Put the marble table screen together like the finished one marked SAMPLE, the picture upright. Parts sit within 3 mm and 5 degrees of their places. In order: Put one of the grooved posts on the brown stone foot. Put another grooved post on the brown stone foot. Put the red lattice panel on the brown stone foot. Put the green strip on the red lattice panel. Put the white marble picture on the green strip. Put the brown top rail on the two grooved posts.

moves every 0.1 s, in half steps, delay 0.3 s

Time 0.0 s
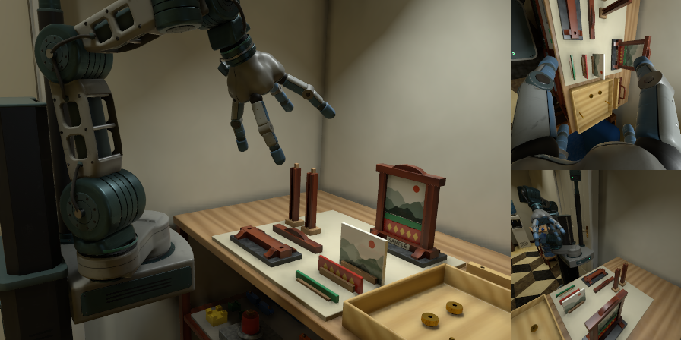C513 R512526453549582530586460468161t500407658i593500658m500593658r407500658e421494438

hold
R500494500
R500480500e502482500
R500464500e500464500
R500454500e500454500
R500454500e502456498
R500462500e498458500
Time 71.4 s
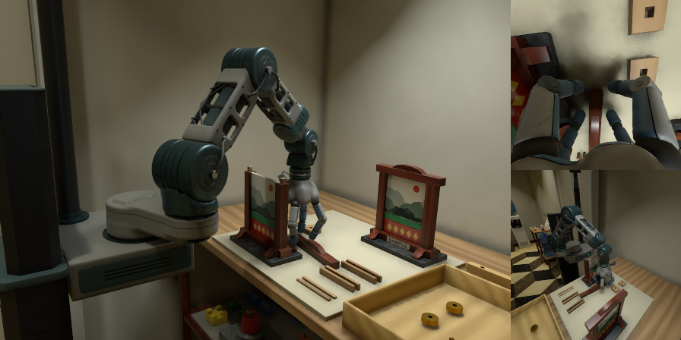C513 R531609529500600500594500466062t500460657i540500658m500541657r459500658e495498486

R523516449
R514526467
R507528482
R502522494
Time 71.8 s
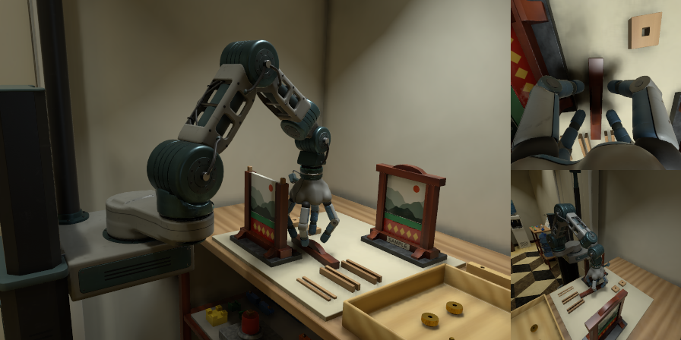C513 R536607516500600501593500464062t500460657i540500658m500541657r459500658e496496477

R500514498
R500506500
hold
hold
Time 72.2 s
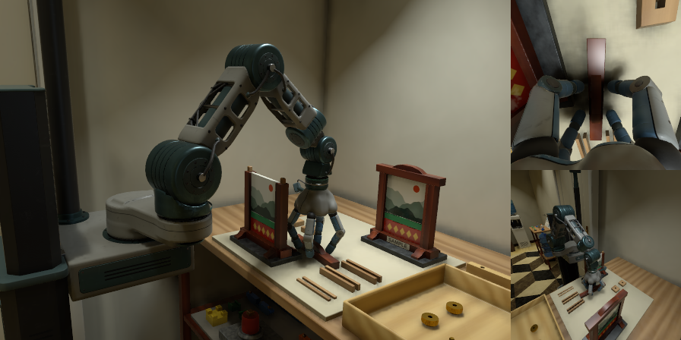C513 R539612511500600501593500464062t500460657i540500658m500541657r459500658e498498476

Rt500512500i488500500m500488500r512500500
hold
Rt500512500i488500500m500488500r513500500
Rt500503499i495500499m500496499r505500499
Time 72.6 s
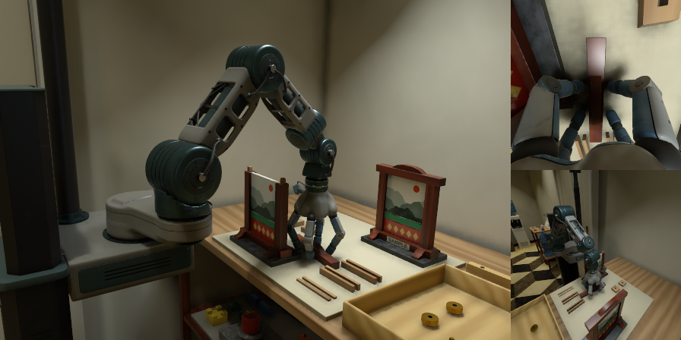C513 R539613511500600501593500464062t500460657i540500658m500540657r459500658e498498477

Rt500509496i486500494m500486494r514500494
Rt500516492i475500487m500476488r524500488
Rt500519491i471500484m500472485r528500485
Rt500517492i472500486
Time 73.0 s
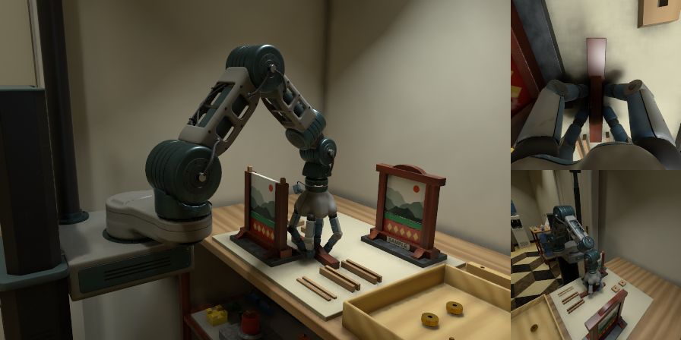C513 R539613511500600501593500464041t500471658i530500658m500530658r470500658e498498477

R500496500i473500486
R500488500
R498470500
R496446502
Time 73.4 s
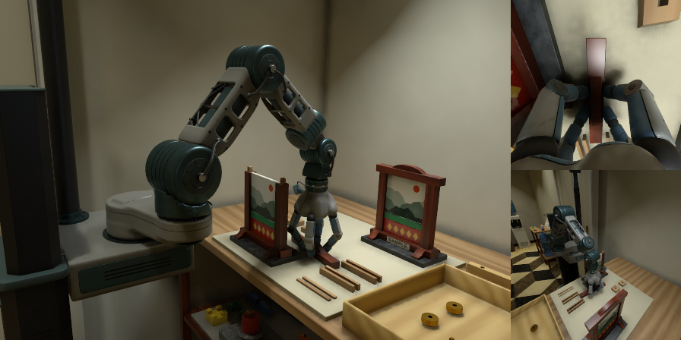C513 R539613511500600500593500464036t500473656i528500656m500528656r473500656e498498477

R490424503500498500500
R484410505500496500500
R482402505500494502500
R480398505500494502500e460474470
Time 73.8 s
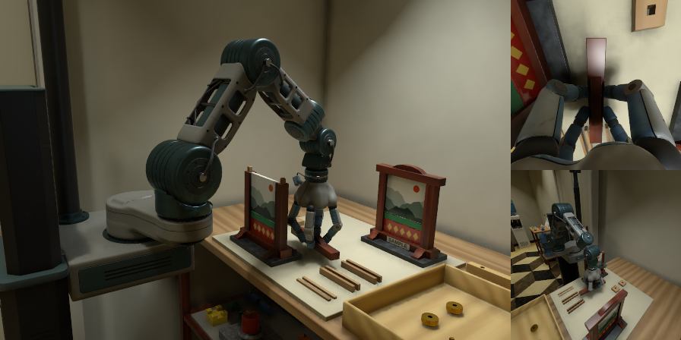C513 R538602511500600501594500465036t500473656i528500656m500528656r473500656e494493473

R480398505498494500500e460480472
R480398505498494500500
R480398505500494502500
R480400505500494502500
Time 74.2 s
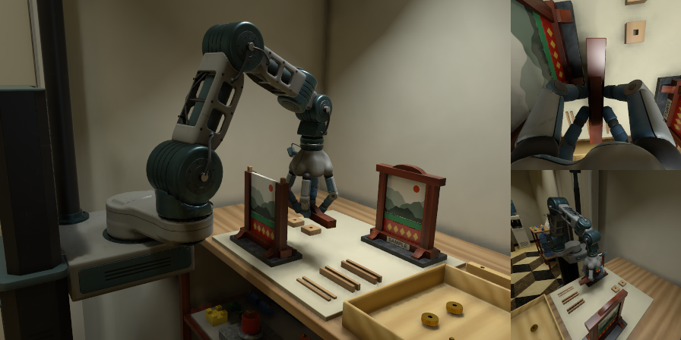C513 R534584512500600501595500468036t500473656i528500656m500528656r473500656e487488468

R472408506
R457424512500496500500
R439448516500494500500
R421474519500494502500
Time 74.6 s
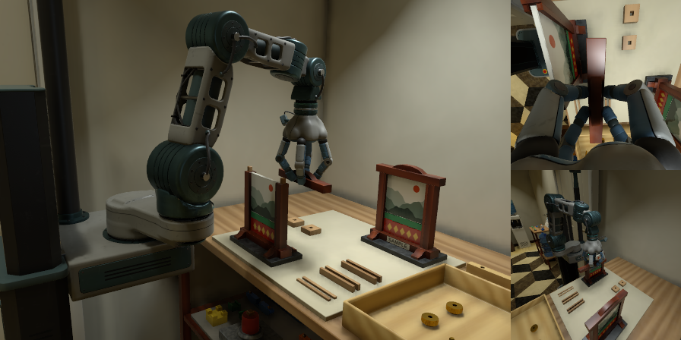C513 R529562513500600501596500472036t500473656i528500656m500528656r473500656e480484463

R417494519500494502500
R425508518
R447514513500496502500
R474514506
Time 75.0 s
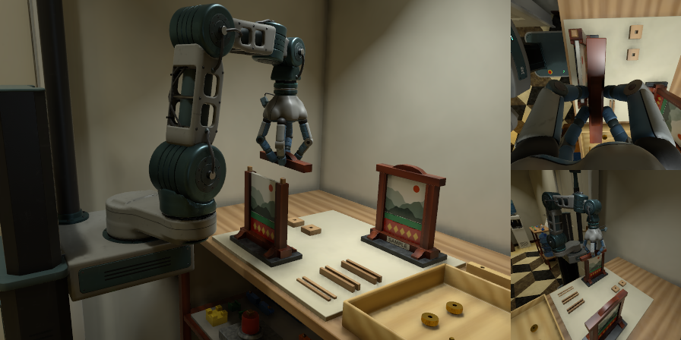C513 R513553517500600501597500477036t500473656i528500656m500528656r473500656e472481458

R492510502
hold
hold
R500500500
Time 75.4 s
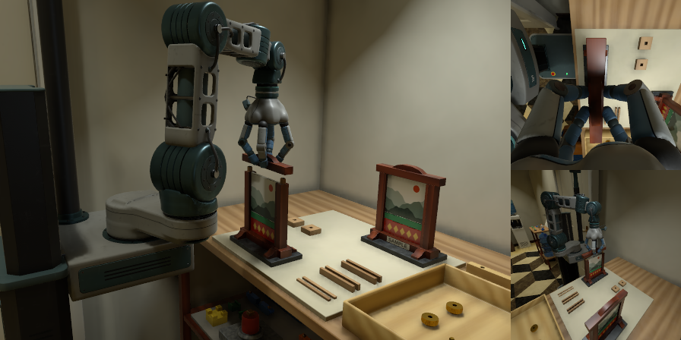C513 R506556519500600501598500478036t500473656i528500656m500528656r473500656e470481456

hold
R500502500498500498500
R500506502496502496500
R500510502496502494500
R500512502
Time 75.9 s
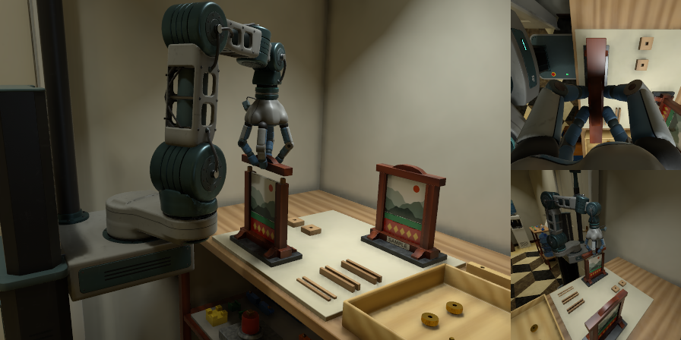C513 R506556519500600500598500478036t500473656i528500656m500528656r473500656e470481457

R500510500
R500510500
R500510500
R500512500
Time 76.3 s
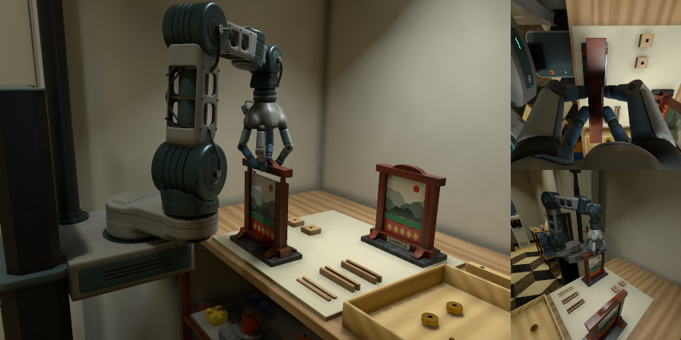C513 R506558519503600499597497477036t500473656i528500656m500528656r473500656e470481457

R500512500
R500510500
R500508500
hold
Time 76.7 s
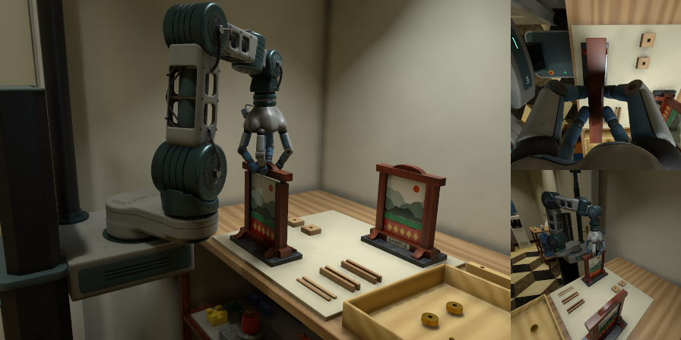C513 R506561519503600499597497477036t500473656i528500656m500528656r473500656e470481458

hold
hold
R500502500t500508497i486500494m501486494r514500494
Rt500501500i499500500m500501500r499500500
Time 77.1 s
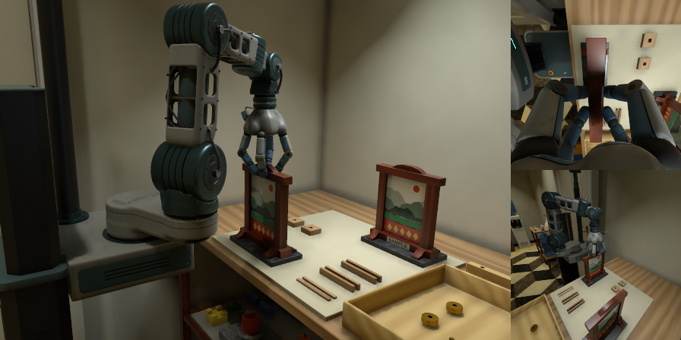C513 R506562519502600499597497477036t500473656i528500656m500528656r473500656e471481458

Rt500498500i502500500m500502500r498500500
R500498500t500496500i504500500m500504500r496500500
R500492500t500490500i510500500m500509500r490500500
R500482500t500488501i511500500m500511500r488500500
R500466500t500491501m500508501r491500501
R498454500502500498500t500497501i504500501r496500501
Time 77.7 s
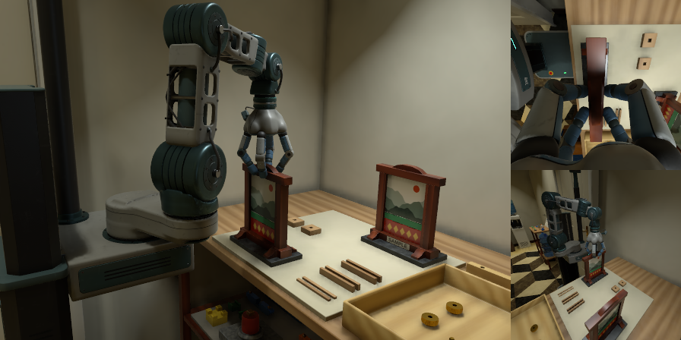C513 R506562519502600499597497477042t500470656i531500657m500531657r470500657e471481458

R498448500507500490500
R496448498511500483500
R492450496513500477500i499500500
R492454496516498473500e483502453
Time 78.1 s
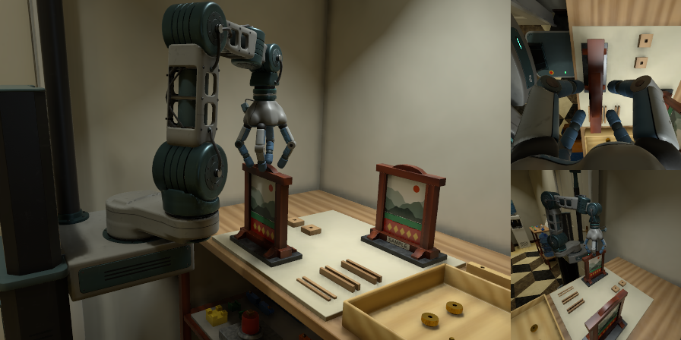C513 R506554519504600500597496477063t500459657i541500657m500541657r459500658e469481455

R492456496518498471500
R490456493520500471500
R494460496518500471500
R496464496515500475500
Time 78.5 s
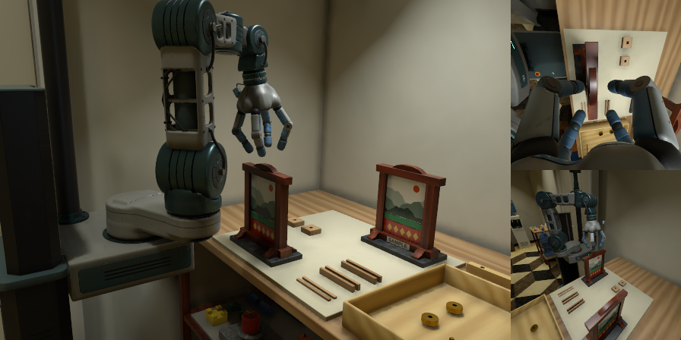C513 R505544519521597512596482477062t500460657i541500658m500541658r459500658e466481445

R494472496511500481500e509502480
R496482498507500488500e517502491
R500492500502500494500e514502499
hold
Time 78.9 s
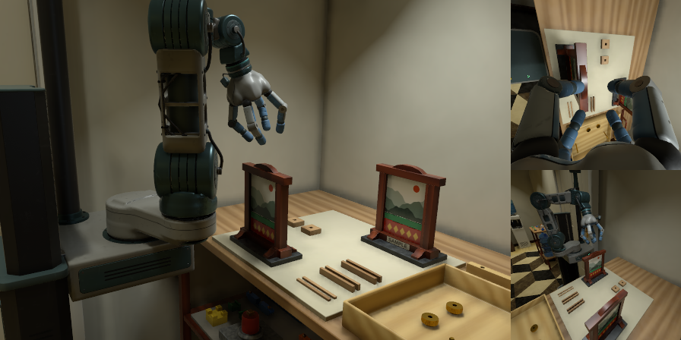C513 R504535518539589524591467474062t500460657i541500658m500541658r459500658e466482437

hold
hold
hold
hold
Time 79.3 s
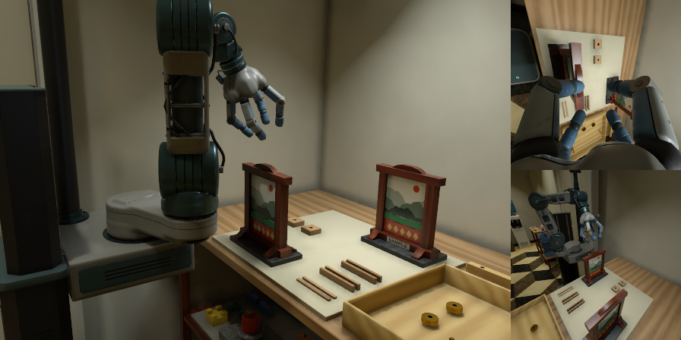C513 R504533518543587526589464473062t500460657i540500658m500541658r459500658e468482437

hold
hold
hold
hold
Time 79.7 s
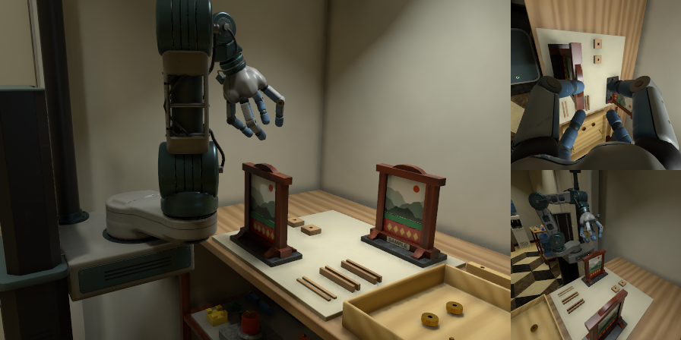C513 R504533518543587526589464473062t500460657i540500658m500541658r459500658e468482437

hold
hold
hold
